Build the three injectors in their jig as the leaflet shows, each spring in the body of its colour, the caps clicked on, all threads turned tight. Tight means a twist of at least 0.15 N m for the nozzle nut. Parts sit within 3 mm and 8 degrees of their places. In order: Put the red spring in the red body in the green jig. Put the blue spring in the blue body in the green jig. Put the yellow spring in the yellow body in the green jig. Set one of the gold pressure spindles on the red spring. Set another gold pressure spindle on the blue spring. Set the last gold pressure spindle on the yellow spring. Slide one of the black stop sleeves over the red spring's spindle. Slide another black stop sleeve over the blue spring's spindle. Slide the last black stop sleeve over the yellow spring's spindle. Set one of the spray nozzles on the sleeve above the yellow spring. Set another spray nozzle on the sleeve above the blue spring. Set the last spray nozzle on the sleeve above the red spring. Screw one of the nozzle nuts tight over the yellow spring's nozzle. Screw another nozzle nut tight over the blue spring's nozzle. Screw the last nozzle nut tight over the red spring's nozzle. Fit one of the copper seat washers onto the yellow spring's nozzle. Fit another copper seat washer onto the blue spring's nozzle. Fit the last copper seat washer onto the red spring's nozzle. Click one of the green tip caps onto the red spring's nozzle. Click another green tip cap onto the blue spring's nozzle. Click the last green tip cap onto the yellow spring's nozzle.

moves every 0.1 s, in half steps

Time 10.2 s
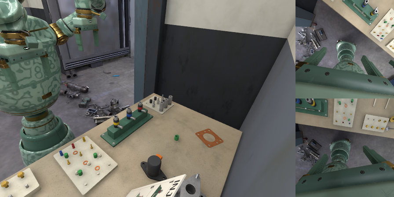C531 R403565367500600500471500404110e363522307 L430550436500600501470501404110e424501507

hold
B501501499
B503503497
L500500500 B506506494
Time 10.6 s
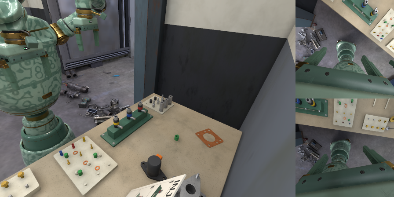C531 R404565367501600500470500405110e364522307 L431550435500600501470501405110e425501507

R501500501 B509510491
B512513488
B515516485
B517518483
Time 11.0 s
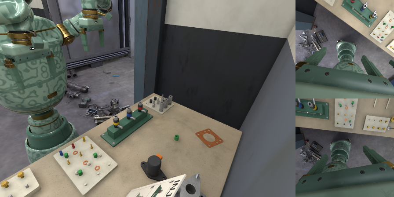C531 R408565368500600500467500406110e365522310 L438550435500600501466501406110e434501507

B519521480
B522523478
B524525476
L501500501 B525527475
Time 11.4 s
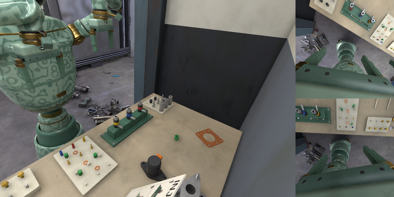C531 R416565370500600500461500408110e369522314 L450550435500600501460501408110e450501506

B526528474
B528529472
B528529472
B528529472
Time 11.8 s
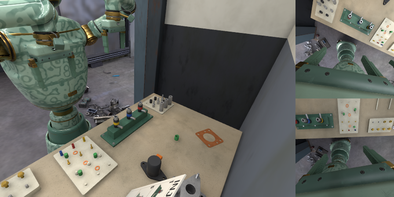C531 R425565371500600500453500412110e374522319 L465550433500600501453501412110e470501504

B528529472
B528529472
B527528474
B526527475
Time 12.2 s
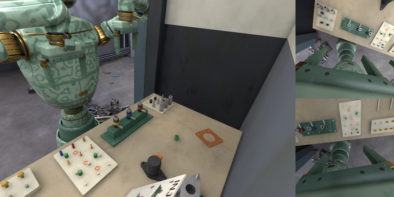C531 R434565371500600500446500416110e379522324 L479550430500600501446501416110e490501500

B524525476
B522524477
B520522480
B518519482
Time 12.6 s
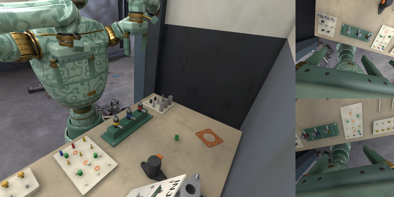C531 R442565371500600500441500419110e384522327 L490550427500600501441501420110e506501496

B515516485
B512513488
B510510490
B507507493
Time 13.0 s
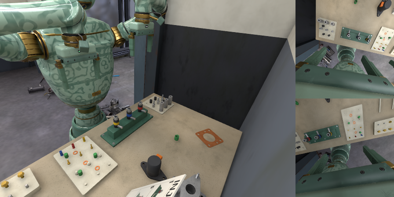C531 R445565370500600500438500421110e386522329 L495550425500600501438501422110e515501493

hold
hold
R496498501
hold
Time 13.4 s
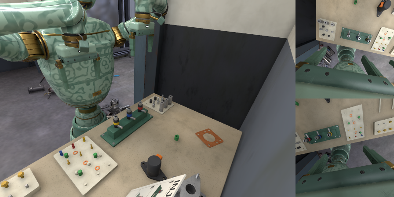C531 R446565370500600500438500422110e387522329 L496550424501600501438501422110e516501493

hold
hold
hold
hold
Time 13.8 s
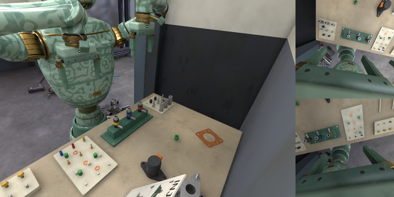C531 R446565370500600500438500422110e387522329 L496550424500600501438501422110e516501493

R494514497500500500460 L504512507500500500460
R487536493500500500460 L510526516500500500460
R479564487500500500460 L516550529500500500460
R471586481500500500460 L522570540500500500460
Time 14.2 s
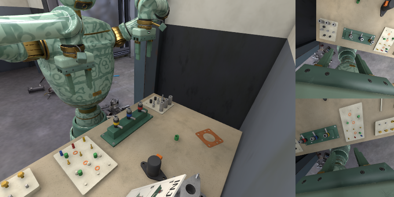C531 R443575368500600500438500422041e384526328 L498558429500600501437501422054e519505496

R467600479500500500463 L526580547500500500460
R465604478 L528584550500500500488
R465606478 L528588550
R465606478 L528588550
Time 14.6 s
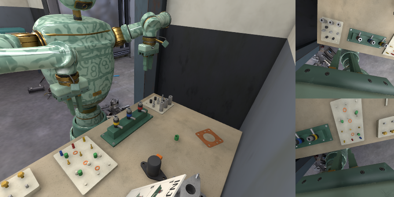C531 R436597363500600500438500422019e375538325 L504577439500600501437500422027e524517506

R467604479 L528586550
R467604479 L528588550
R468602481 L528588550
R471598481 L530588549
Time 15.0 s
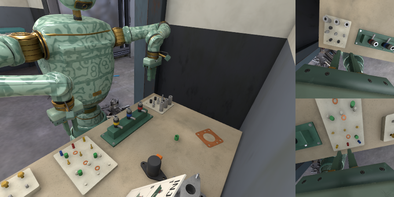C531 R429620358500600500438500421019e366548326 L510595449500600501437500422027e526531518

R479574487 L529586547500498497500
R487548493 L527588549
R494522497 L527588549
L527588549
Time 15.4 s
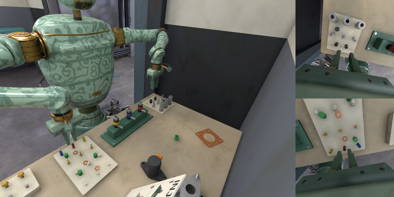C531 R427629357500600500438500422019e364553326 L516614460500600501438501422027e524542528

L526586545
L523580539
L516562529
L509538519
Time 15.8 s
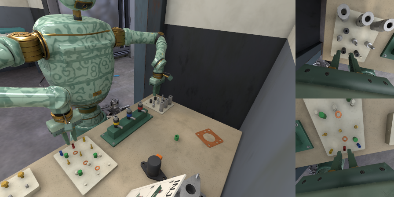C531 R427629357500600500438500422019e364553326 L520629466500600501438501422027e521549534

L504516507
L501504501
hold
hold
R501508499
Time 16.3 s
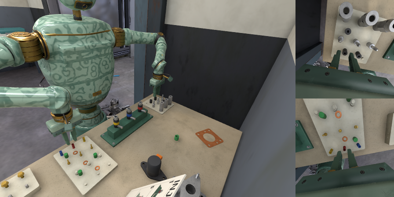C531 R427629357500600500438500422019e364553326 L520631467501600501438501422027e521550534

R503518497
R503522497
R501518499
R500514500
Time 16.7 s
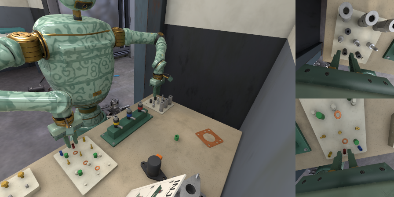C531 R428633356500600500438500422019e365555326 L520631467501600501438501422027e521550534

R499510501
hold
hold
R500500500500500500481
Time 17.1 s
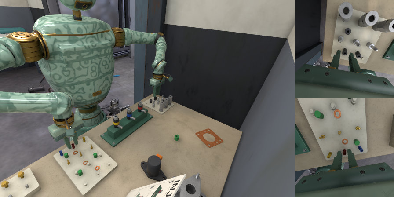C531 R428634356500600500438500422019e365555326 L520631467501600501438501422027e521550534

hold
hold
hold
R500496500
R500478500
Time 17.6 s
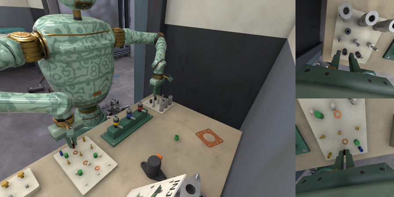C531 R428634356500600500438500422009e365555326 L520631467501600501438501422027e521550534

R503456503
R519438517
R537428533
R558432550
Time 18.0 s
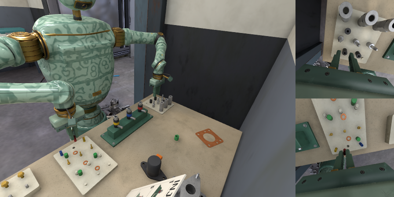C531 R432622360501600500438500422009e369551326 L520631467501600501438501422027e521550534

R571444560
R578454567
R582460569
R583464570
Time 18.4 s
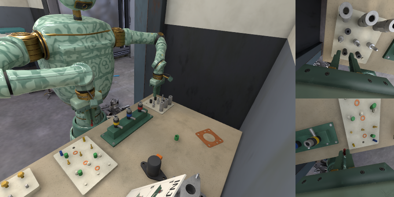C531 R447612373500600500438500422009e392548327 L520631467501600501438501422027e521550534

R583468570
R583472570
R585474571
R586476573
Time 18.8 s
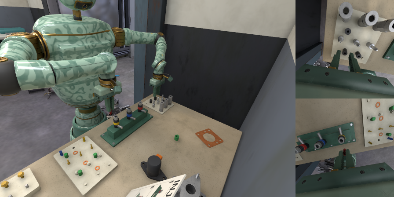C531 R465605389500600500438500422009e416546336 L520631467501600501438501422027e521550534

R585480571
R585484571
R586486570
R585492569
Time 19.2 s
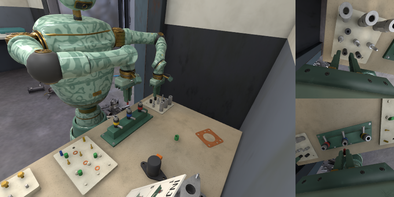C531 R483602404499600500438500422009e434543350 L520631467501600501438501422027e521550534

R580500564e562506579
R560510548e544512561
R536514529e525514537
R515512510
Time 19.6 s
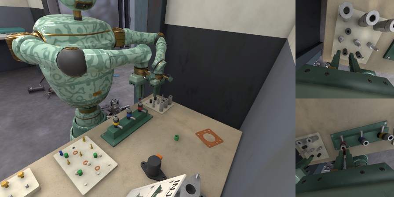C531 R495603415499600500438500422009e444545364 L520631468501600501438501422027e521550534

R504504502499500499500
hold
hold
R497504500
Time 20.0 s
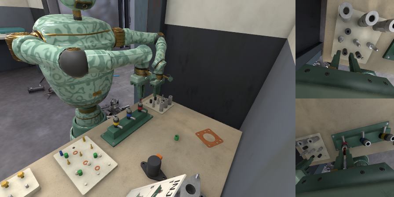C531 R496604415500600500438500422009e444545365 L520631467501600501438501422027e521550534

R496510501501500499500
R497516503
R499520501
R500524500
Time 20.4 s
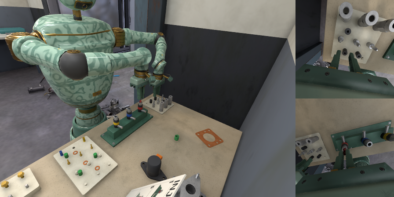C531 R496607416501600500438501422009e444547364 L520631467501600501438501422027e521550534

R500524500
R500518500
R497512500
R497506500
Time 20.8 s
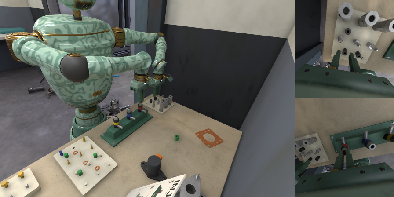C531 R496611416501600500438501422009e444549364 L520631467501600501438501422027e521550534

hold
R500500500
hold
R499500501500500500510
hold
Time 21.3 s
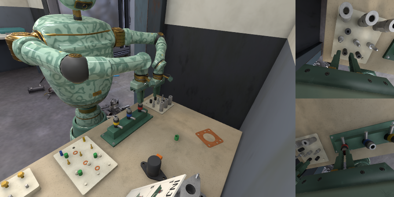C531 R496612416501600500438501422017e444550364 L520631467501600501438501422027e521550534

hold
hold
R500494500
R500478500
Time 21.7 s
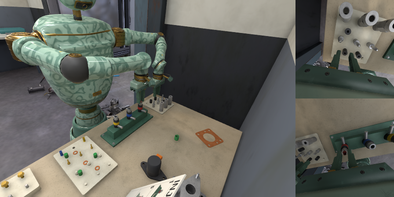C531 R496611416501600500438501422019e444550364 L520631467501600501438501422027e521550534

R494460497
R476460481
R454472461
R434488442e449498429
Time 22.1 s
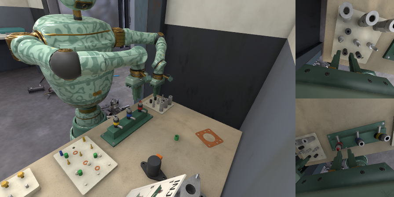C531 R490604410501600500438501422019e441545359 L520631467501600501438501422027e521550534

R418500429
R414510424
R413512423
R413516426500500503500
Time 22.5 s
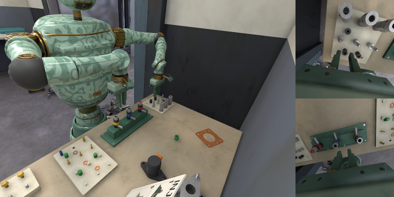C531 R472606394502600500438501422019e425545342 L520631467501600501438501422027e521550534

R413518426e407510440
R413520426
R414522424
R414524424
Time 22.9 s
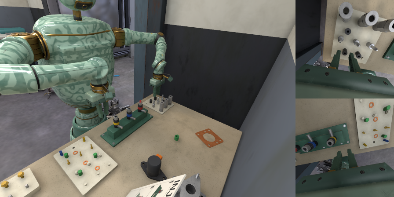C531 R455610378501600500438501422019e404547330 L520631467501600501438501422027e521550534

R414526424
R414528427
R415530429
R418532429
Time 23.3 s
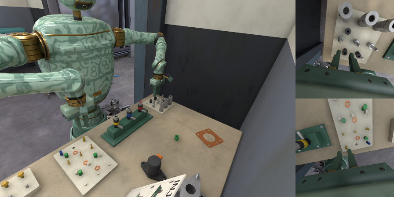C531 R437616362501600500438501422019e379548325 L520631467501600501438501422027e521550534

R418536429
R421544432
R431546439
R452542458
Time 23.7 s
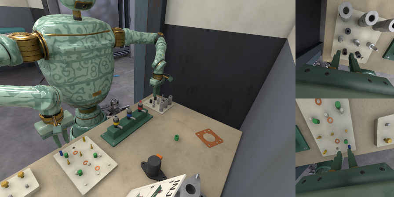C531 R422626348501600500438500422019e356550328 L520631467501600501438501422027e521550534

R474534478
R489520491
hold
hold
hold
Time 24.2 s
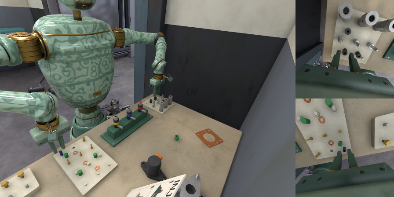C531 R420629346500600500438500422019e353551329 L520631467501600501438501422027e521550534

hold
R501508501
R501518501
R501522501
R501520499
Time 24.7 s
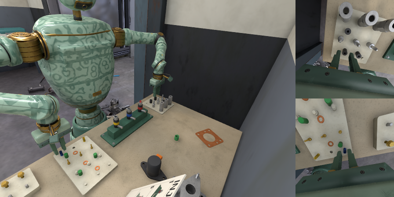C531 R420632347500600500438500422019e354552329 L520631467501600501438501422027e521550534

R499512499
hold
hold
R501500501500500500481
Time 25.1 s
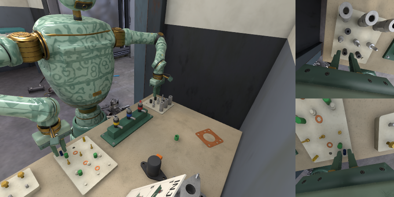C531 R420634347500600500438500422019e354552329 L520631467501600501438501422027e521550534

hold
hold
hold
R500496500
R500478500
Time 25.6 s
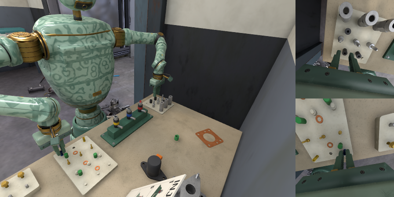C531 R420634347500600500438500422009e355552328 L520631467501600501438501422027e521550534

R503456503
R518442516
R536436532
R555438544
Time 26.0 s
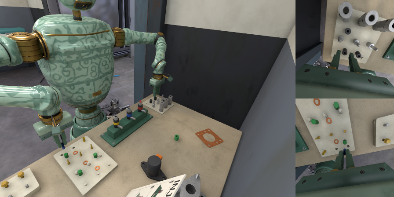C531 R424623350500600500438500422009e357550328 L520631467501600501438501422027e521550534

R567446555
R573452560
R575458561
R575462561
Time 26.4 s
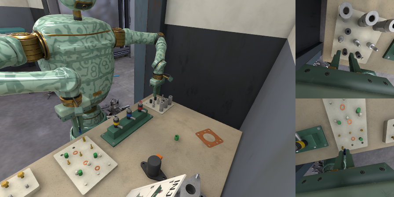C531 R439612362500600500438500422009e377547325 L520631467501600501438501422027e521550534

R576462563
R576466563
R578468564
R578472564
